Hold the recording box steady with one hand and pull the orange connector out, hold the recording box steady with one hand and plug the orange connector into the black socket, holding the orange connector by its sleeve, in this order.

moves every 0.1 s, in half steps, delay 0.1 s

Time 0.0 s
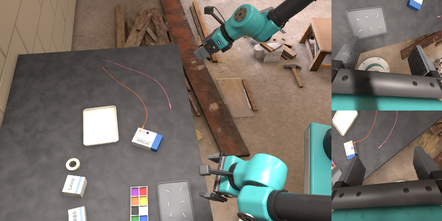C553 R533698465434574511539522589094 L529705343447577534527477594094

hold
R495500505496506501500 L500502502
R488500514490514501500 L501508506500502498500
R476502530480532505500 L500518514497502496500
R462502548471552506500 L499528520495504495500
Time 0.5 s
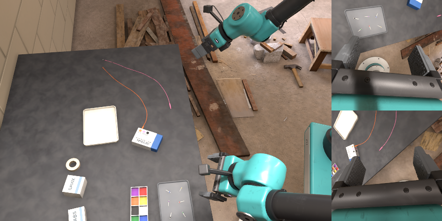C553 R531698468434574512546527585094 L529706344448578534528477593094

R457502558463562507500 L497534525495504493500
R459504556461566509500 L497534525493504493500
R465506555461568509500 L497534525491504493500
R469506553461566509500 L493536523491502495500
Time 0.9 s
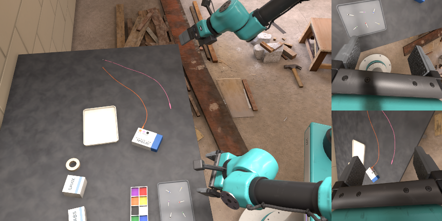C553 R522699480438575522575549545094 L528713350453582532530480593094

R474508550461566509500 L491536521492502497500
R478510545461566509500 L487534522492502497500
R479512539461568509500 L483534521490500499500
R482514533461566509500 L481532521490500501500
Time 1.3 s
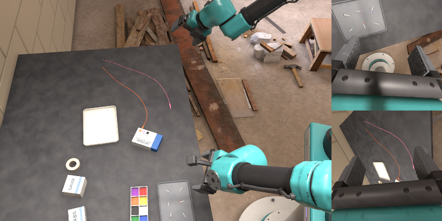C553 R517701490445579528579560488094 L526721354455585528530485594094

R485516526459566510500 L477530521490498503500
R489518520459564508500 L476526519491498505500
R488520516459564508500 L473524522491498507500
R489522508459564508500 L473522524493498509500
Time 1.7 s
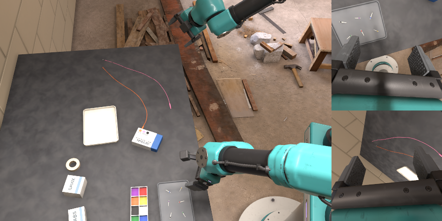C553 R514705495454584527556552436094 L521728359453585521530493595094

R490526501456564506500 L471522524495498509500
R489528493456562504500 L471520524495500509488
R486528486456562502500 L471516526495500511500
R485528478454562500500 L472514528497498510500
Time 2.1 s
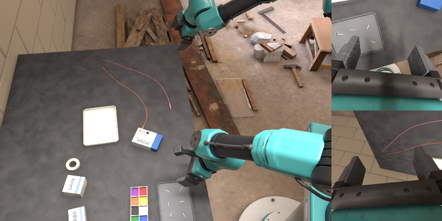C553 R511711495461590519514526405094 L514732364447583518530498595089

R482530468454560500500 L472514530497498510500
R481534462453558498460 L472514532497500510500
R478534455453558496460 L474514532500500512500
R475534447451558495460 L476514532502500512500
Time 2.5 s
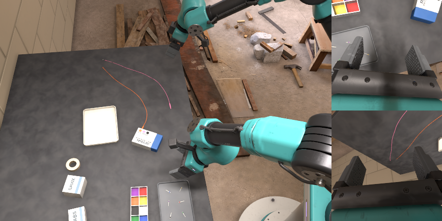C553 R507718488467594502469491405088 L508735371441579516529502596082

R474534439448556491460 L474512534501500510500
R471536431448554489460 L477512535501502510500
R465536424448552487460 L479512535502502512500
R463536418445552483466 L481510537504502512500
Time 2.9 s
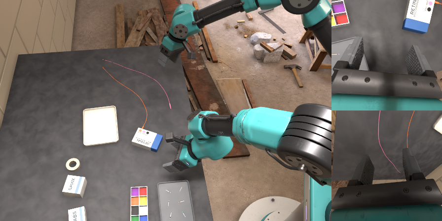C553 R501726474470593479432464436052 L503738378435574518530503595082

R462536412443550481500 L483512539503502510500
R461536406443546479500 L483512539503502510500
R461534404444542477500 L485512540505502507500
R461534404444540475500 L487512540505504507500
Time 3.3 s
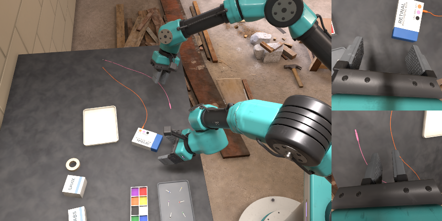C553 R493733454471583453410459483022 L499741387430568521531503595082

R461536402444536473500 L487512540505504509500
R461538404446532471500 L490512542505504509500
R466534410450528472500 L491512538505504507500
R471532419456524474500 L492512533505504505500
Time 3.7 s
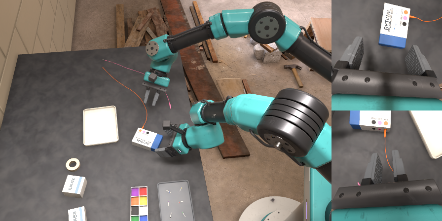C553 R484741433471566430404480522022 L496744396427563525533501594082

R480524438467516480500 L496508527
R487518461478510489500 L498506516503502504500
R493510481487506494500 L499502508
hold
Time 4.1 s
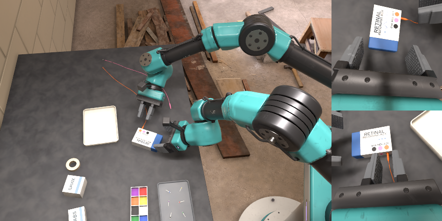C553 R480746421470553421406499535022 L495746401425560528535500594082

hold
hold
R500502500 L498504500
R499508494 L486518500
R496518488 L474532502
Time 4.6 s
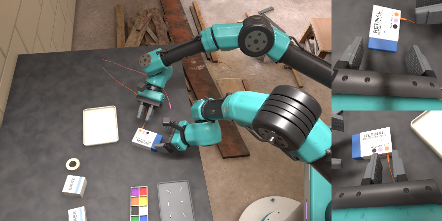C553 R480746421470552420406500535022 L495746401425560528535500594082

R494526485 L472536504
R494530485 L478530505500500500460
R496522488 L488518502500500500460
R499516494 L496504501500500500460
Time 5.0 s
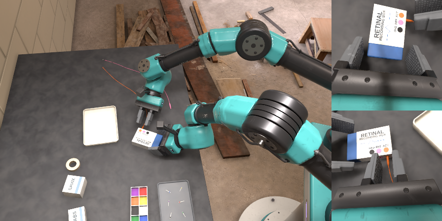C553 R479751418470552420406500535022 L490753401426560528535500594081

R500506498 L502500500500500500460
L502500500500500500460
L500500500500500500490
L500500500500500500490
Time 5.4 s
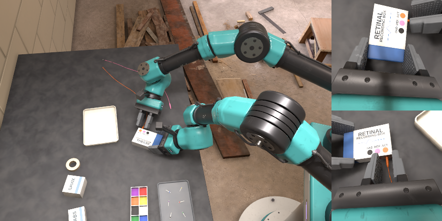C553 R478753417470552420406500535022 L490753401425560528535500594065

L500500500500500500490
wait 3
R498502498
R497504494500500500478
hold
hold
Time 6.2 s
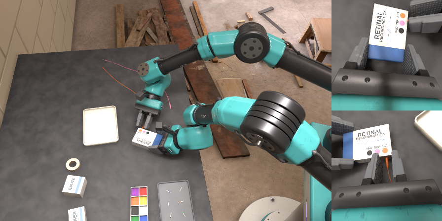C553 R478753417470552420406500535016 L490753401425560528535500594064

hold
hold
hold
hold
